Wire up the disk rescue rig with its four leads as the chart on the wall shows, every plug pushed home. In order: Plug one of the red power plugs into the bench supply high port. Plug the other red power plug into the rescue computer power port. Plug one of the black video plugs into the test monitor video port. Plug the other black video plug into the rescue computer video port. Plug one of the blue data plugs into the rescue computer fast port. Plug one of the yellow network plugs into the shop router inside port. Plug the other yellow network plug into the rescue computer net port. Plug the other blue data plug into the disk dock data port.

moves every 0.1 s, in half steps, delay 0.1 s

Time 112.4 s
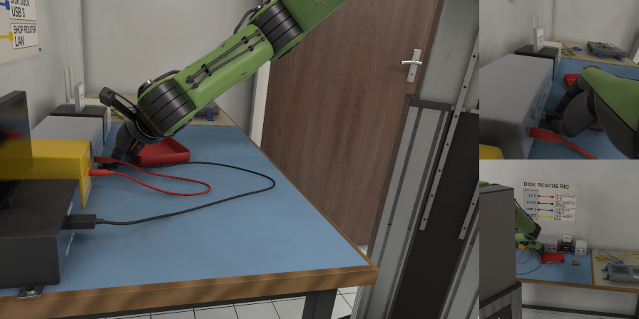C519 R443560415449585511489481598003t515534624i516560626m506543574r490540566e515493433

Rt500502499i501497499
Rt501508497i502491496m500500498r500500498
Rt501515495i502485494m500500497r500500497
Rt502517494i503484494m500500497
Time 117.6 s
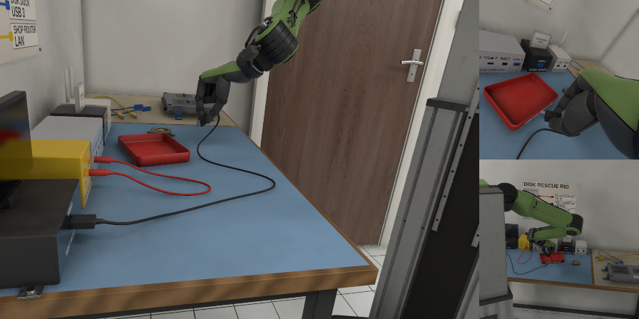C519 R484541447478598497418484556000t517536624i517556625m506545563r490543556e536467498

hold
R501500498
hold
hold
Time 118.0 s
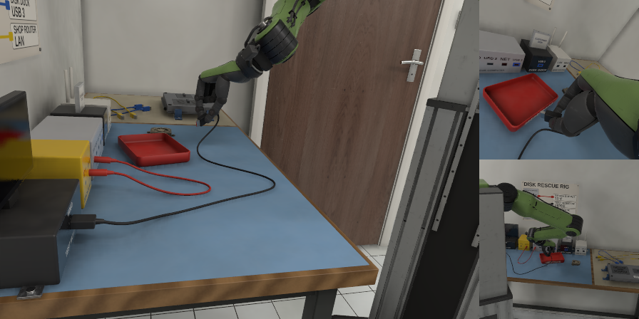C519 R484540446478598497418484555000t517536624i517556625m506545563r490543556e536468498

hold
R500496500
R500490500e500492500
R501490498e502492501
hold
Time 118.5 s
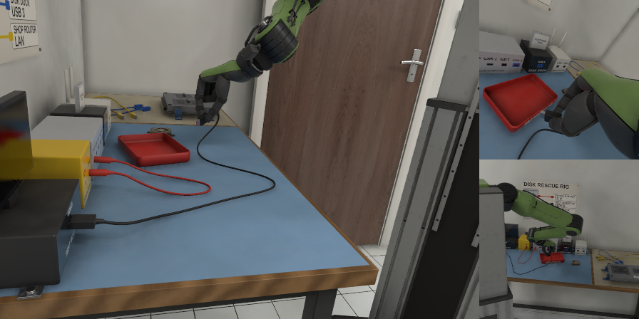C519 R484539446478598497418484555000t517536624i517556625m506545563r490543556e536466498

R500500500
hold
hold
hold
R507504485497488497500
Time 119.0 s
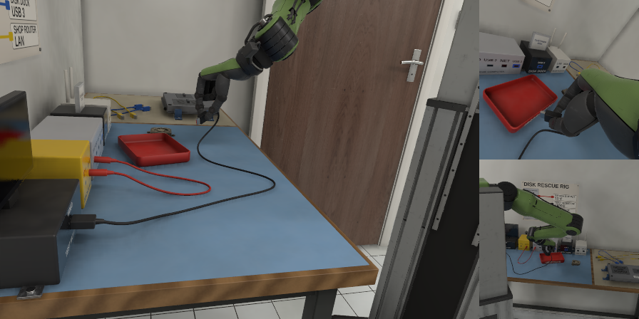C519 R483539446478598497418484555000t517536624i517556625m506545563r490543556e536466498

R511510470496474493500
R515514457493462489500t501517494
R518518447491456489500
R520520446489452488500
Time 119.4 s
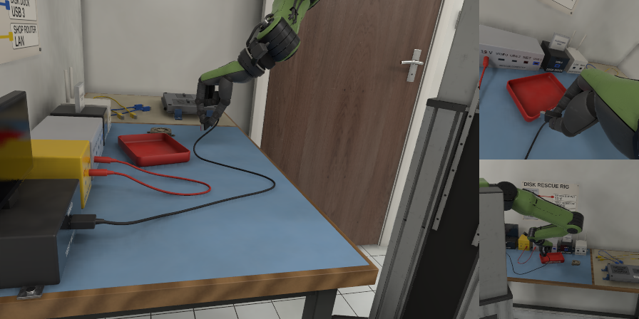C519 R486541439485598489408490538000t517536624i517556625m506545563r490543556e536464499

R522520446486452490500
R522518448484452491500
R522518448481452492500
R523516451479452494500
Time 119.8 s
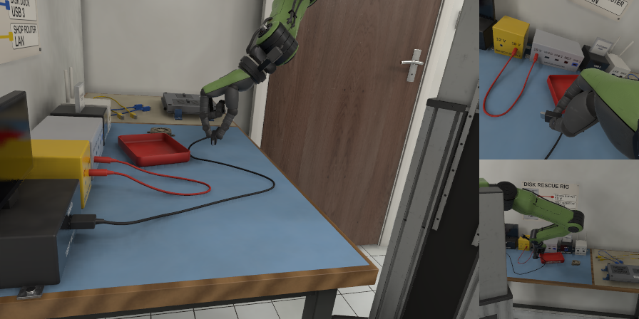C519 R491546427499597477400500504000t516536624i517556625m506545563r490543556e535462499

R524514455476456495500
R527520466474462496500
R530526482472468496500
R529534500476482497500
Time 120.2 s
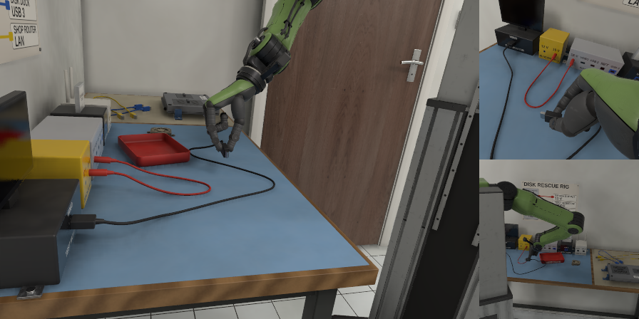C519 R497549418511592462404501474000t516536624i517556625m506545563r490543556e538464500

R525536514482492497500
R516524511
R505508506
hold
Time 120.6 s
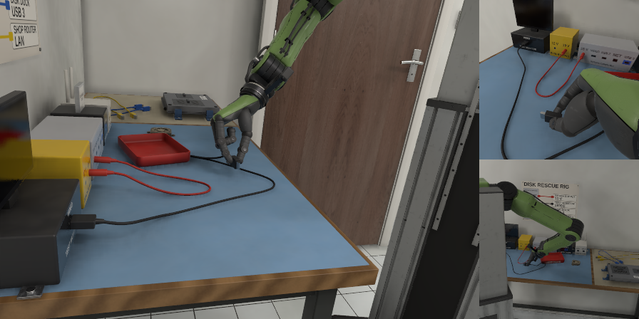C519 R501555420515587453405499468000t516536624i517556625m506545563r490543556e546470501

hold
hold
hold
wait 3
R499508502499502502500
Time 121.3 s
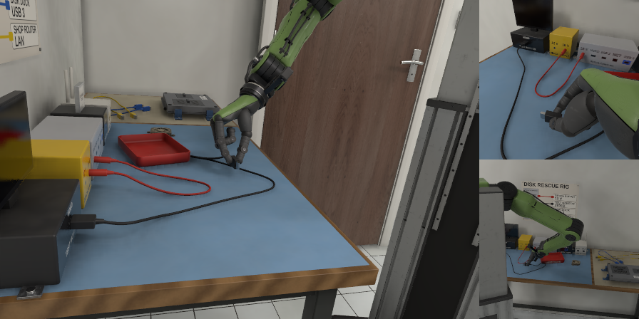C519 R501555420515587453405499468000t516536624i517556625m506545563r490543556e546469501

R501516502499504504500
R502520501499504504500
R502518501499504504500
R500512500t503517494
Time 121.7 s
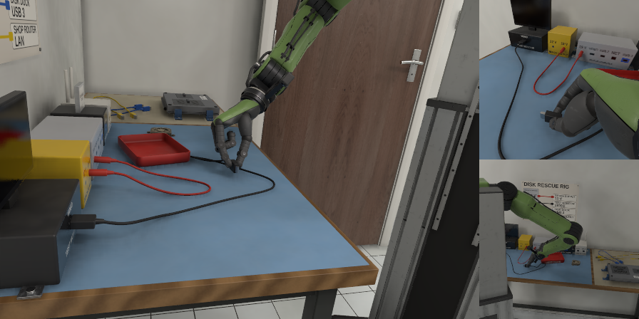C519 R501558420513587452405497470000t516536624i517556625m506545563r490543556e550474501

R501506498499502502500
hold
R500502500
hold
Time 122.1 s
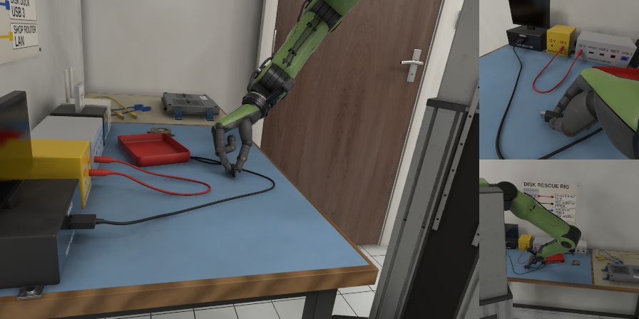C519 R501559420511587452404496471000t517536624i517556625m506545563r490543556e552476500

hold
Rt502513496i501489496
Rt501504499i500496499
Rt500499500i500501500
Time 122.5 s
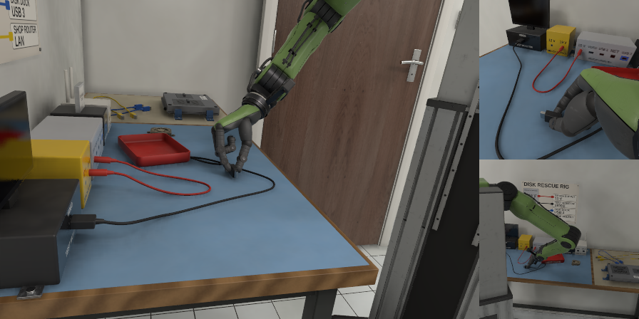C519 R501560420511587452404496471000t517535624i517557625m506545563r490543556e553477500

Rt500498500i500502500
Rt500497500i500503500
Rt500496500i500504500
Rt499493500i499507500m500498503r500498504
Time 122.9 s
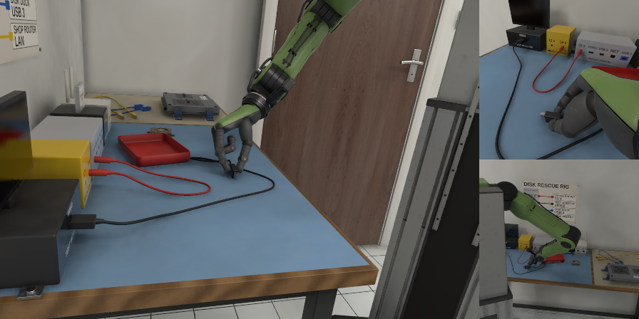C519 R501560420511587452404496471004t517533624i517559626m506545563r490543556e553477500

Rt499495500i499506500m500499507r500499505
Rm500500506r500499505
Rt499499500i499502500m500500503r500499505
Rm500500502r500499504
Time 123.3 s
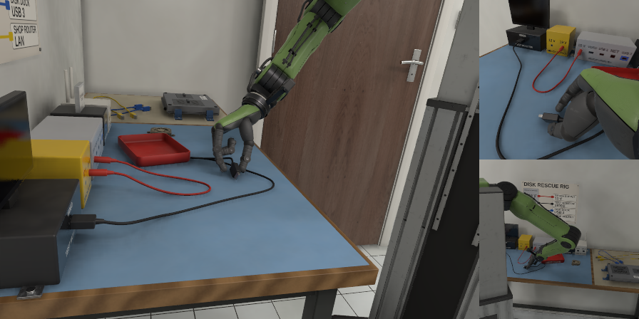C519 R501560420511587452404496471013t516527624i516566626m506544569r490542561e553477500

Rm500500502r500499504
Rm500500502
Rm500500502
Rm500500502
Rt500496500i500504500m500500502
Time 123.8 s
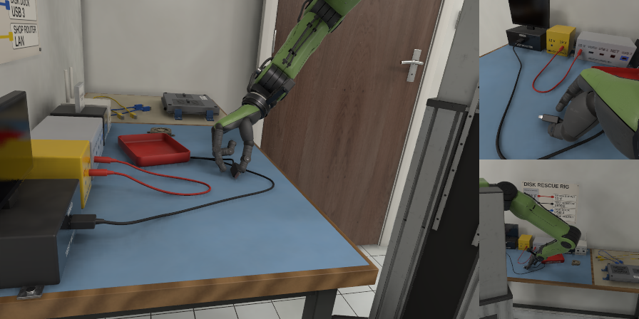C519 R501560420511587452404496471013t515527624i515567626m506543572r490541566e553476500

R504500501496496499500m500500502
R510500503492494500500
R513500504488492498500
R516500503486490498500
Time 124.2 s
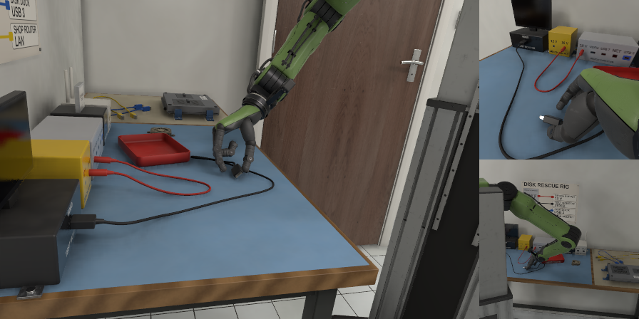C519 R502560420513585449405495468019t515523624i515571626m507543574r490541566e553476500

R513500504
R510502503
R506504502
R502504501
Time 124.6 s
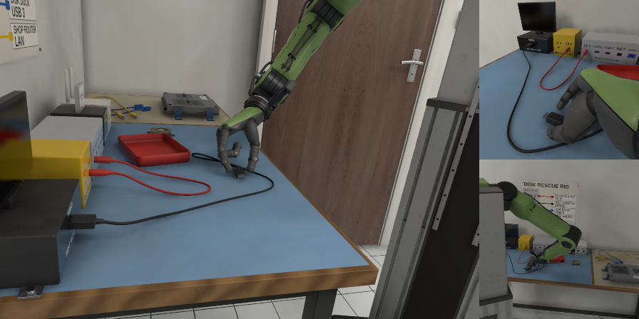C519 R505560421515582445406494465019t515523624i515571626m507543574r490541566e554476501

R498502499499500502500
hold
R500500500
hold
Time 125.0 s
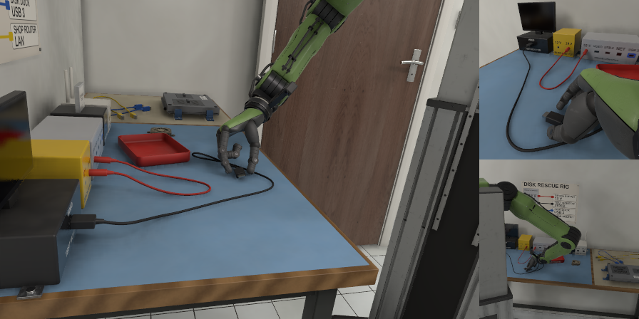C519 R505560421515582445406493465019t515523624i515571626m507543574r490541566e554477500

R500500500501504498500
R500502500503522484500
R499504502502538473500
R499504502501530482500
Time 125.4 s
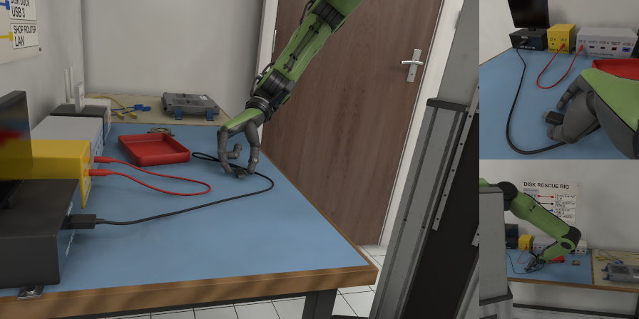C519 R505561421515582444403501475019t515523624i515571626m507543574r490541566e555477501

hold
R500502500501502498500
hold
R501502502500500500500i499501500
hold
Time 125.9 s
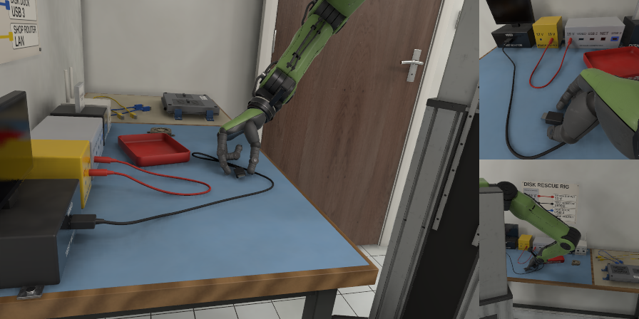C519 R505561421514581443401506484019t515523624i516570625m507543574r490541566e555477500

Rt500505500i499496500
Rt500512500i500489500
Rt500512500i500488500
Rt500503499i500495499
Rt501508498i502488497m500500498r500500498
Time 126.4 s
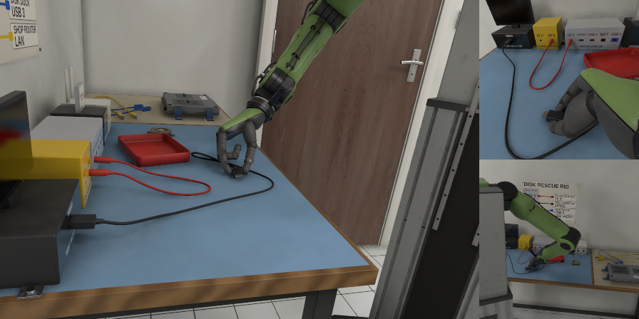C519 R504561421514581443401506484007t515532625i515566627m507543574r490541566e555477500

Rt501512496i502483495m500500497r500500497
Rt501514496i502483495m500500497
Rm500500497r500500497
Rm500500497r500500497
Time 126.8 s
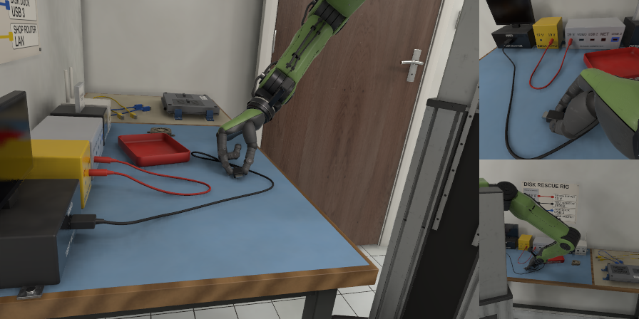C519 R504561421514581443401506484005t515533624i515564626m507543571r490541563e555477500

Rm500500497
Rt502514496m500500497r500500497
R503498503t502515495i502484495m500500497
R501490502501498496500t503516494i503483494m500500497r500501497
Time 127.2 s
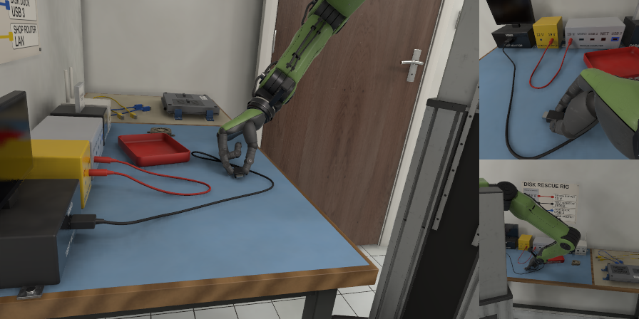C519 R504561421514581443401506484005t515533624i515563625m507544567r490541559e555477500

R499478502502498494500t502514495i502486495m500500497
R498472501504496495500t501509498i501491498r500501498
R496472499504496493500t501507498i500493498m500501498r500501499
R488466492506502493500
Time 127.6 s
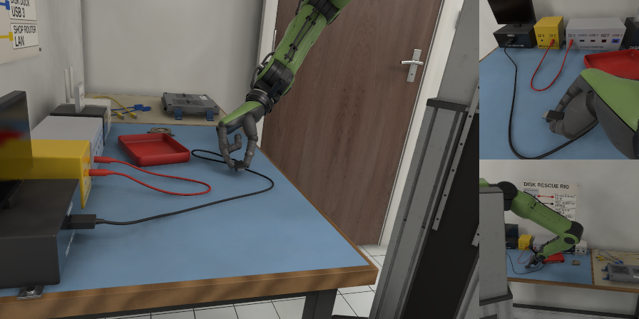C519 R504556421519581445402511482006t515533624i515563626m507544564r490542557e548469502

R474460488508508494500i501492498
R459462492513522498500
R447466503516538501500t501508498i501493498
R447472516516546503500t501509498i501492498
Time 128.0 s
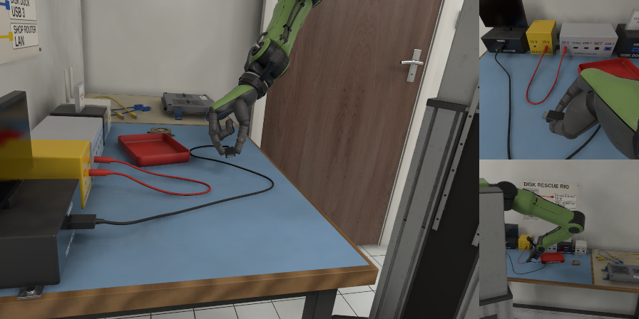C519 R497549420515585449401514495006t515532624i515563625m507545563r490542556e538462501

R454478528513548504500t502511497i502490497
R461480534509550505500t502513496i502488497r500501499
R462478535506550508500t502514495i502487496
R464476535505550510500t502516495i502485496
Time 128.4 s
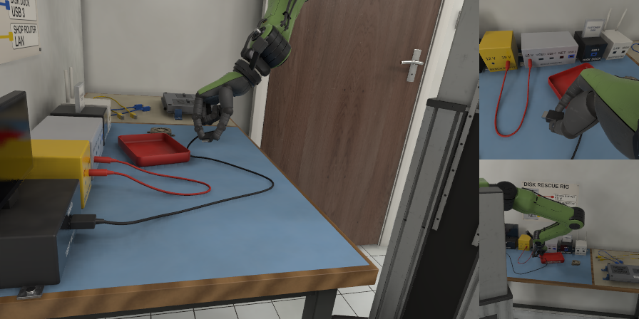C519 R487544426495589455406511531006t515533624i516563626m507545563r490543556e533459499

R466474538503550511500t502517494i503483494
R469472541502550513500
R471472539500548513500
R478476531500540513500
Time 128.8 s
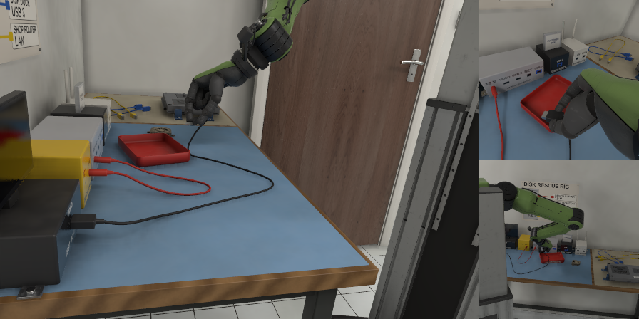C519 R479538436470588463425502566005t516533624i516563625m507545563r490543556e533461498

R483480522499528510500t501514496i501486496m500501500
R490488512501516504500t501512496i501488496
Rt501508498i500493498
hold
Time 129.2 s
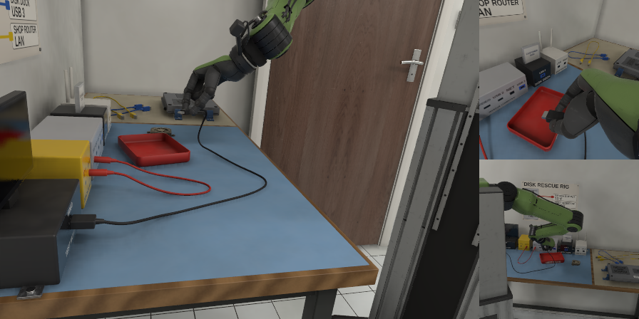C519 R476536439461587468435499576006t515533624i515563625m507545563r490543556e533463498

R500498500t501508498r500500501
hold
R500498500500500500500 B500500503
B500500514
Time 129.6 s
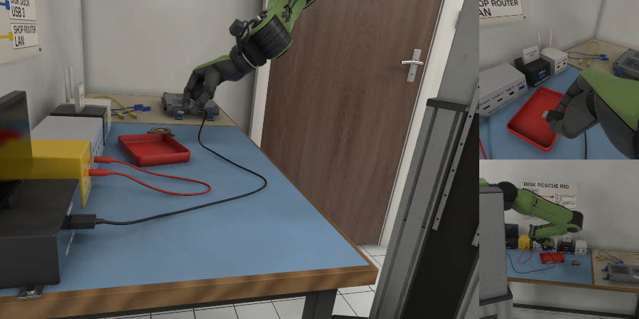C519 R476536439461587468435499576007t515533624i515563625m507545563r490543556e533464498

B500500531
R499500496 B500500548
B500500560
R500500496 B500500565
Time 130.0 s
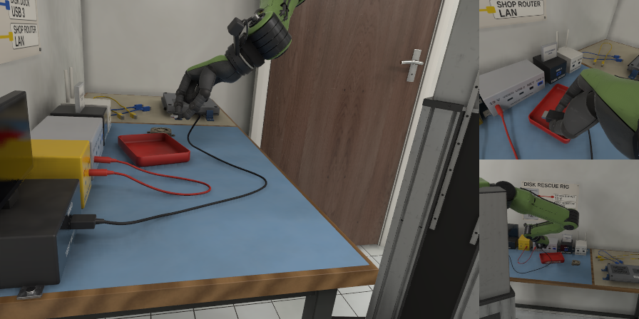C519 R474535421465587464426499567007t515533624i515563625m507545563r490543556e523464486

R501500498500498500500 B500500562
B500500553
R502500501500500500500 B500500540
R501500503 B500500521
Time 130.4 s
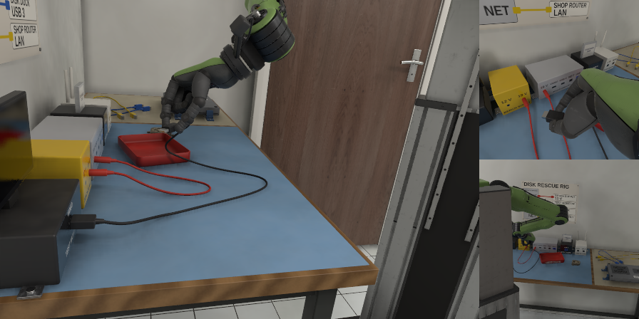C519 R474536399472587459416499555007t515533624i515563625m507545563r490543556e514464473

hold
R501498503
hold
R500500500
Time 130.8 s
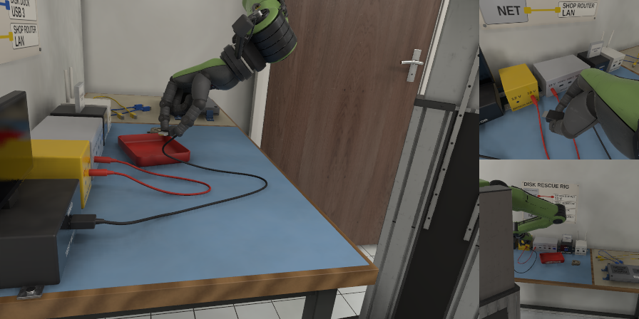C519 R475535396472587458415499553007t515533624i515563625m507545563r490543556e512463469

hold
hold
hold
R500504500
R500518500e500518500
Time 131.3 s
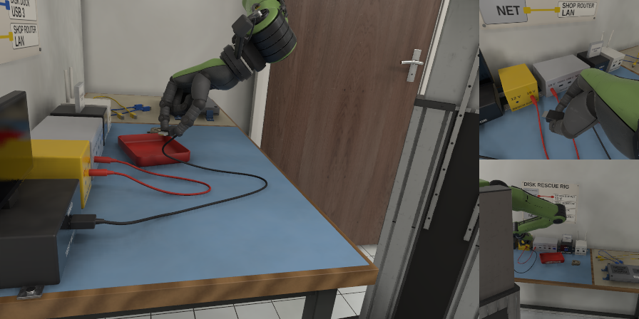C519 R475536396472587458415499553007t515533624i515563625m507545563r490543556e512463469

R500534500e498534499
R500548500e502550501
R501556498e511560502
R503556499e508558503
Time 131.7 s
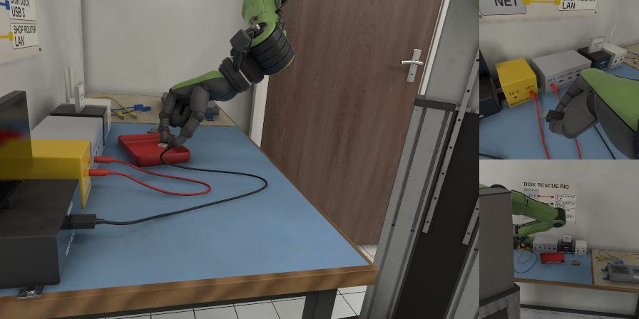C519 R474542396473587458415499553007t515533624i515563625m507545563r490543556e513470469

R503550499e504550501
R500544500e500544500
R500540500e496538499
R500530500e489524498
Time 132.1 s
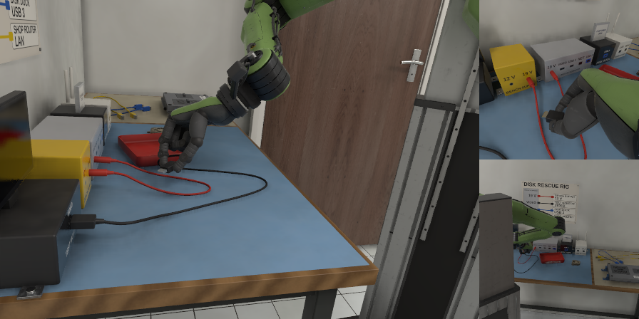C519 R474553396473587458416499554007t515533624i515563625m507545563r490543556e514481469

R503514499e492510497
hold
hold
R500500500
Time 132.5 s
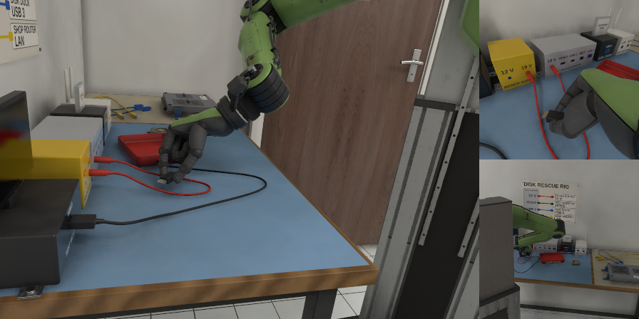C519 R475557396472587458415499553007t515533624i515563625m507545563r490543556e512485469

hold
R498496499
R491476492498504506500
R486456486499512512500
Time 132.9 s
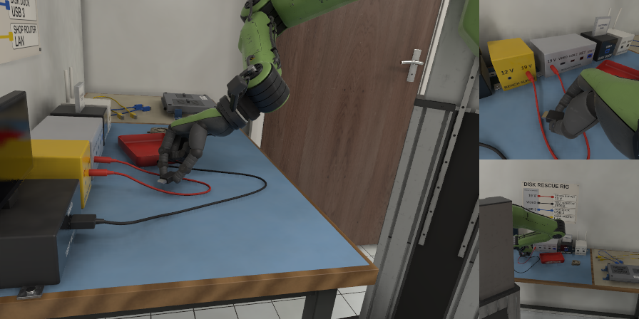C519 R474557396472586458415499553007t515533624i515563625m507545563r490543556e512484469

R477458492497526512500
R469470506492538512500t500510497
R465484524496544509500t500511496i501490497
R462494539502546508500t500509497i501493498
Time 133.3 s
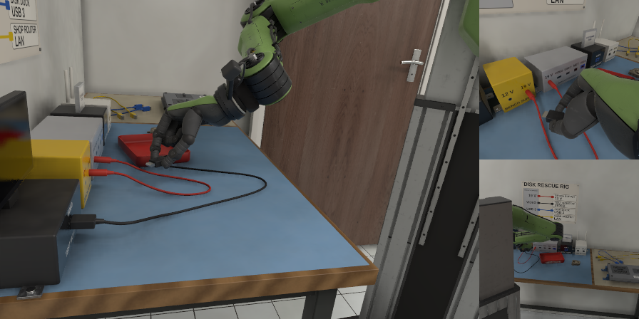C519 R469549395458583462426494567007t515533624i515563625m507545563r490543556e513490466

R460498550506546509500i501492498
R455498557509546508500t501508498
R440508554507542507500
R427520545503536507500i501492498
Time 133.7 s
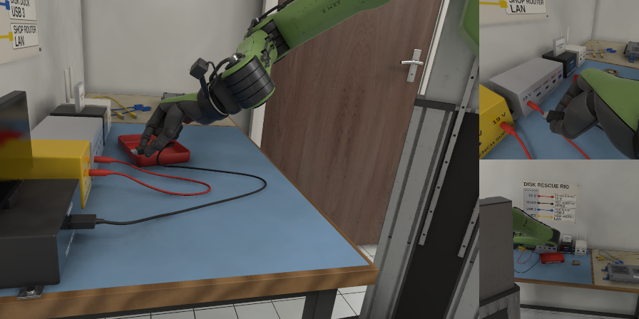C519 R460548406444581481453488587006t515533624i515564626m507545563r490543556e515498462

R432528529495526504500
R449528512492516502500t501510497i501491498
R474516502t502512496i502489497
R493504500t502514496i502487497r500500499
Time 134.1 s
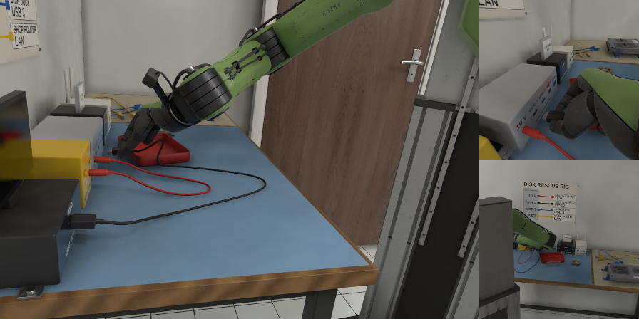C519 R447554413439579492472488595007t515533624i515564626m507545563r490543556e515503456

Rt502512496i502489497
Rt501508498i501492498
hold
Rr500500501
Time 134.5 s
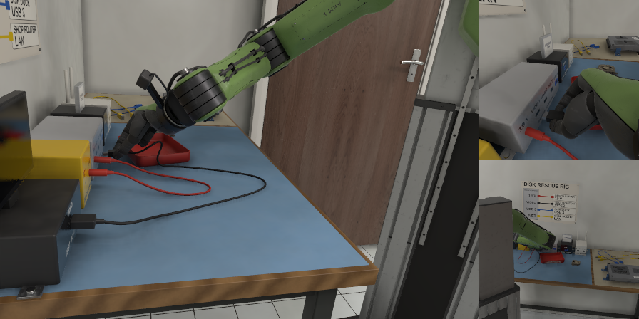C519 R446554413439579492473489596006t515533624i515564626m507545563r490543556e515504455

hold
hold
hold
R492498497500502500500
R489496495500504500500
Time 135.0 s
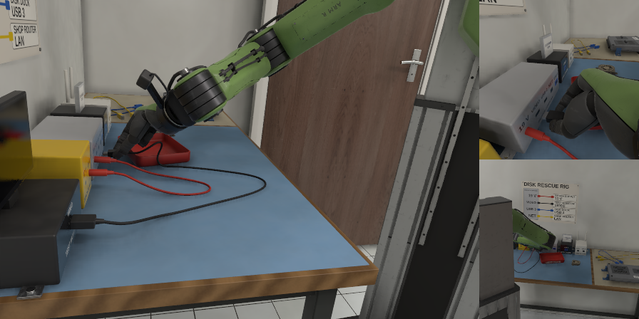C519 R446554413439579492473489596006t515533624i515564626m507545563r490543557e515504455

R491496496500504500500
hold
hold
hold
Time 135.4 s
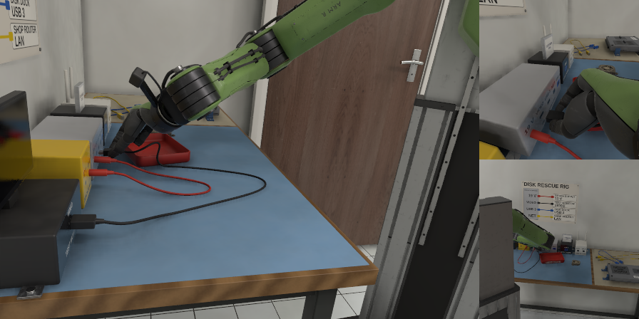C519 R444554412439579493475489596006t515533624i515564626m507545563r490543557e514504453

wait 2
R497500498
R492500497498500499500
R491500496
R492500497
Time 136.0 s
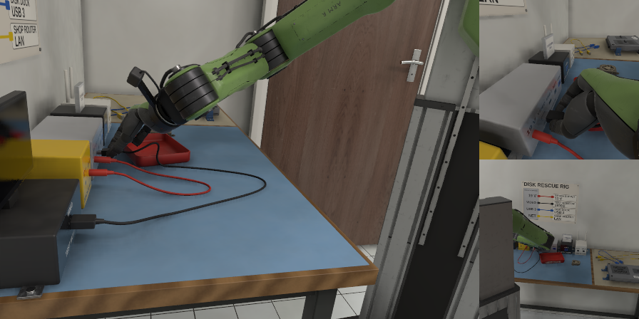C519 R443554412439579493475490596006t515533624i515564626m507545563r490543557e514505453

R494500498
R494500498t501510497i501491498
Rt502512496i502489497
Rt503513496i502487496r500500499
